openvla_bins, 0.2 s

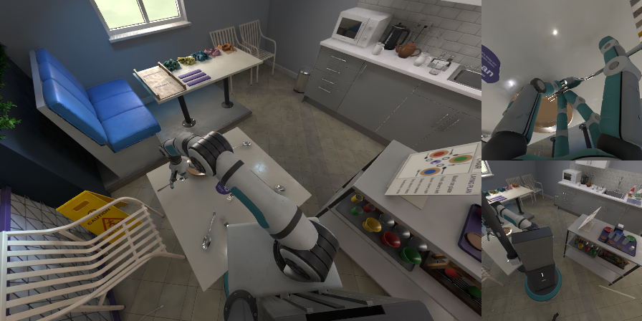R -337 90 962, 0 59 81, -60 -64 47, 11, tips 0 -15 147, 89 -29 145, 7 12 146, -6 10 146, -88 -29 145. Base. Head -5 54. Camera 947, 0 -59 -81

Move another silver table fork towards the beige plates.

122 145 152 127 129 126 0 128 131 126 128 128 128 127 126 126 130 125 126 128 128 128 128 128 128 128 128
